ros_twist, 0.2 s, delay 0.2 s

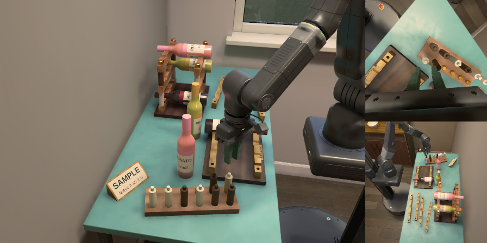R 439 253 158, 1 6 -100, 62 79 5, 24. Base. Camera 452 985 757, 15 -82 -55, -98 -19 1

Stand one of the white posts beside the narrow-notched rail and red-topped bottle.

twist: {linear: {x: 0.002, y: -0.002, z: -0.028}, angular: {x: -0.02, y: 0.00, z: -0.04}}
gripper: {position: 0.024}
cmd_vel: {linear: {x: 0.000, y: 0.000}, angular: {z: 0.00}}
